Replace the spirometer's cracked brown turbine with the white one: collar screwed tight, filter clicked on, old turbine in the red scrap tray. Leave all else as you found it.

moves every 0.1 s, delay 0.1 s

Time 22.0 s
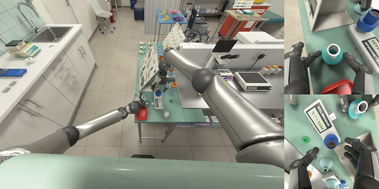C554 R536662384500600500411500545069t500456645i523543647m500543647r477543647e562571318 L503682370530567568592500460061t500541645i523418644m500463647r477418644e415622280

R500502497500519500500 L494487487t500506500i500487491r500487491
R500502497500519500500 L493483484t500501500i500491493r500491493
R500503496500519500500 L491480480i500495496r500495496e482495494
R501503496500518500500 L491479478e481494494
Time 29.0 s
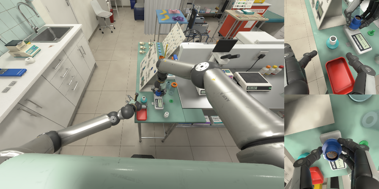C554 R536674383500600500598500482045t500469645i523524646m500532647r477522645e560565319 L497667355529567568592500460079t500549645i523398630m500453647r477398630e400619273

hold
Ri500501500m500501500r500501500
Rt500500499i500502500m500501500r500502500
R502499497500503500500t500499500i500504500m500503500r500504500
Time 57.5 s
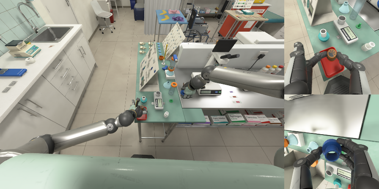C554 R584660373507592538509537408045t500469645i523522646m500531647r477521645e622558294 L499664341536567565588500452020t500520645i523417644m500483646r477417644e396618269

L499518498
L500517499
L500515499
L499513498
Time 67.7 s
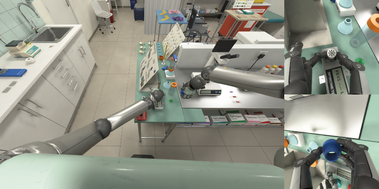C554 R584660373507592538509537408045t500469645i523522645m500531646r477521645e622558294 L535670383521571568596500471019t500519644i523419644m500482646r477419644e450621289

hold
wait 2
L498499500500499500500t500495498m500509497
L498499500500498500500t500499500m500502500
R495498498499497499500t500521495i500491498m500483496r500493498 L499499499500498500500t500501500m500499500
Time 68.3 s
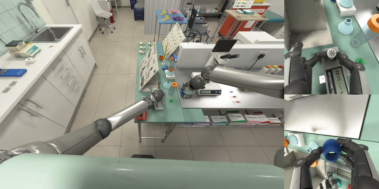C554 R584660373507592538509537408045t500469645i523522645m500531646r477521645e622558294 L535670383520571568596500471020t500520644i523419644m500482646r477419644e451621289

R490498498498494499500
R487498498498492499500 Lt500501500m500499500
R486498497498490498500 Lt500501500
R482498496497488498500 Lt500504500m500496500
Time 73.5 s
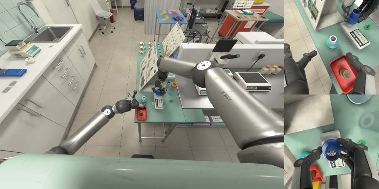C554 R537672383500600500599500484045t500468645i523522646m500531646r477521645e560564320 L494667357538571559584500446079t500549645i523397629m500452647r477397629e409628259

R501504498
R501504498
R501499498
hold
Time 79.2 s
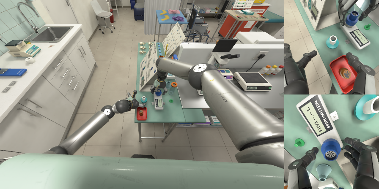C554 R536673384501600500407501538072t500454645i523542646m500544646r477542646e558566320 L494666357538571560584500446079t500549645i523397629m500452647r477397629e409628259

R501498497500446500500e499503499 L503503502
R501499498500446500500e497502499 L505508506
R501499498501446500500e500501501 L507513510
R501499498501446500500e501501499 L510515513
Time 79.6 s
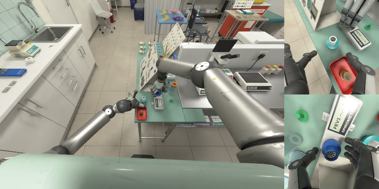C554 R536673383501600501414501449071t500455644i523543646m500544646r477543646e559565320 L495668359538571559584500446079t500549645i523397629m500452647r477397629e410628261

R501499498500445500500e498502499 L511517514
R502499498500445500500e497502499 L511518514
R501499498501445501500e500502500 L510517514
R501498498501445501500e500502499 L510515514
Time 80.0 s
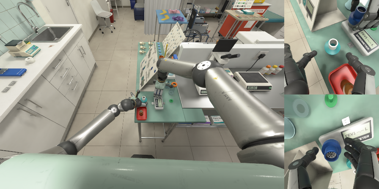C554 R536672383500600501468501405071t500455644i523543646m500544646r477543646e560564320 L499674364539571559584499446079t500549645i523397629m500452647r477397629e415629265

R501499497501446500500e497503500 L508513510
R501499498501445500500e495503500 L506509506
R501499498501445500500e495504501 L502503503
R501499498501446500500e495505500
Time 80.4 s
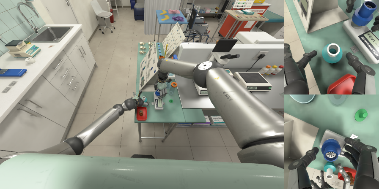C554 R537673383499600501557501418071t500455644i523543646m500544646r477543646e561564320 L503682370539571559584499446079t500549645i523397629m500452647r477397629e421629269

R501499498501452500500
R501499498500461500500e491503500 L500499499
R501498498500477500500
R500499498
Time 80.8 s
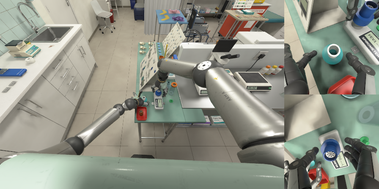C554 R537673383499600500597501475071t500455644i523543646m500544646r477543646e560564320 L503682371539571560584499446079t500549645i523397629m500452647r477397629e421629269

hold
R500499498500500500500
hold
Rt500502500i500498500m500498500r500498500
R501499498t500506500i500494500m500495500r500494500
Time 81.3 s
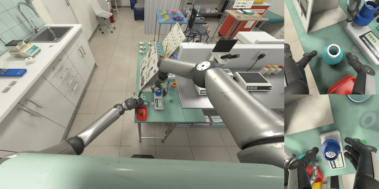C554 R537673383499600499598501482071t500455644i523542646m500544646r477543646e560564320 L503682371539571560584499446079t500549645i523397629m500452647r477397629e421629269

Rt500509500i500491500m500491500r500491500
Rt500511500i500489500m500489500r500489500
Rt500512500i500489500m500488500r500489500
Rt500512500i500488500m500488500r500488500
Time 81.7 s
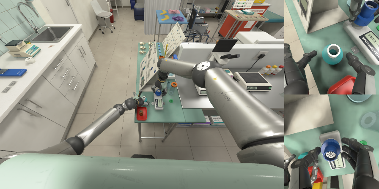C554 R537673383499600499598501482053t500463645i523533646m500534646r477533646e560564320 L503682371539571559584499446079t500549645i523397629m500452647r477397629e421629269

Rt500501500i500501500m500501500r500501500
Rt500507498i500500499m500499499r500500499
Rt500515496i500497499m500494498r500497499
Rt500521494i500492498m500490498r500492498
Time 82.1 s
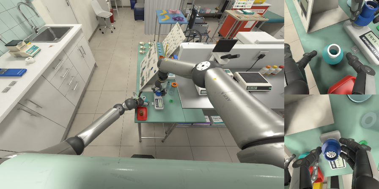C554 R537673383499600500598501482048t500466645i523529646m500532646r477529646e560564320 L503682371539571559584499446079t500549645i523397629m500452647r477397629e421629269

R502499498500503500500
R503499498500517500500t500522494i500492499m500486498r500492499
R503499497500533500500i500493499m500484497
R503499497500545500500r500494499
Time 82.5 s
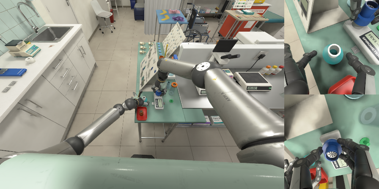C554 R536673383499600500594501466045t500469644i523523645m500532646r477523645e560565320 L503682371539570559584499446079t500549645i523397629m500452647r477397629e421629269

R503499497500552500500
R502499497499555500500
R502499497499557500500
R502499497499556500500
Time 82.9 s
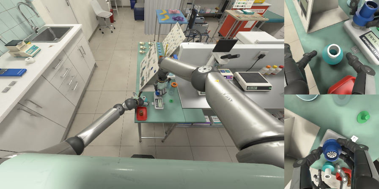C554 R536673383499600501544501410045t500469644i523523645m500532647r477522645e561569319 L503682371539571559584499446079t500549645i523397629m500452647r477397629e421629269

R502499497499555500500
R501500497500555500500
R501499497500556500500
R501500497499556500500
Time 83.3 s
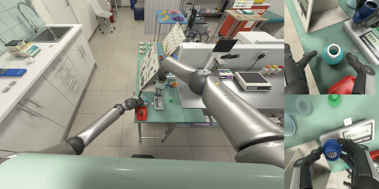C554 R536673383500600501474501403045t500469644i523523646m500532647r477523645e560573318 L503682371539571559584499446079t500549645i523397629m500452647r477397629e421629269

R500500497499555500500
R500500497500555500500
R499500497500555500500
R499500498500555500500
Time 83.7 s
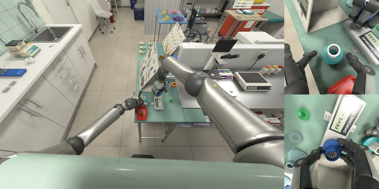C554 R536673384501600501411501454045t500470644i523523646m500532647r477523645e556575318 L503682371539571560584499446079t500549645i523397629m500452647r477397629e421629270

R499500498500554500500
R499500499500554501500
R499500499500553501500e488497499
R499500499500553500500e504501500
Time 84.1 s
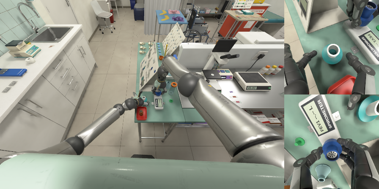C554 R536673384501600500410501543045t500470644i523523646m500532647r477522645e549575318 L503682371539570560584499446079t500549645i523397629m500452647r477397629e421629270

R499501499500554500500e516508499
R499501499500555500500e521515497
R499500500500555500500e521519495
R500500500500550500500
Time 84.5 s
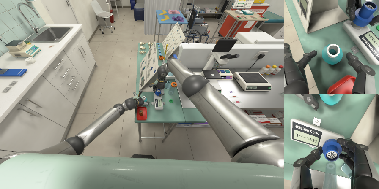C554 R536673384501600498468502595045t500469644i523523646m500532647r477522645e554578317 L503682371539570560584499446079t500549645i523397629m500452647r477397629e421629270

R500500500501542500500
R500500500501526500500
hold
hold
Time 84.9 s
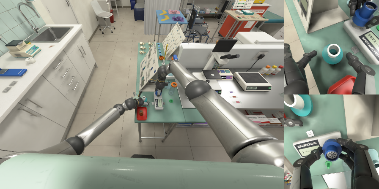C554 R536673384500600499518501598045t500469644i523523646m500532647r477522645e559583315 L503682371539570560584499446079t500549645i523397629m500452647r477397629e421629270

R501499500500499500500t500517496i500495499m500487498r500496499
R502499500500498500500t500507499i500498500m500495500r500499500
Rt500499500i500501500m500501500r500501500
hold
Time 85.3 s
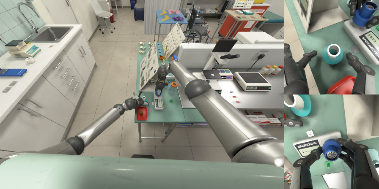C554 R536673384500600498518502598046t500469645i523523646m500532647r477522645e558582315 L503682371539571560584499446079t500549645i523397629m500452647r477397629e421629270

R502499499501499500500i500501500m500501500r500501500
R501499499501496500500t500500499i500502500m500501500r500502500
R501499499501483500500t500499500i500503500m500503500r500503500
R501498499501467500500t500495500i500510500m500506500r500509501
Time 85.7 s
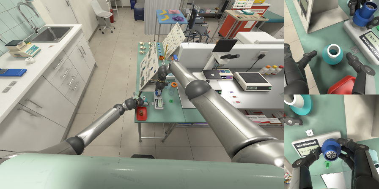C554 R536674384500600498512502599050t500466645i523525646m500533647r477524645e559583315 L503682371539571559584499446079t500549645i523397629m500452647r477397629e421629269

R500497498501455500500t500490500i500514501m500509500r500514501
R500498498500448500500t500486500i500515501m500511500r500516501
R500499497500446500500t500491500m500507500
R500498497501445500500t500497500i500506500m500503500r500507500
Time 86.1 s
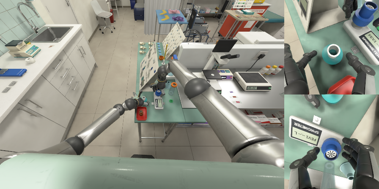C554 R536673384501600499446502584069t500456645i523539647m500543647r477538647e557581315 L503682371539571559584499446079t500549645i523397629m500452647r477397629e421629269

R501498497501445500500m500499500
R501498496500446500500
R500498496500445500500t500501500
R500499497501445500500
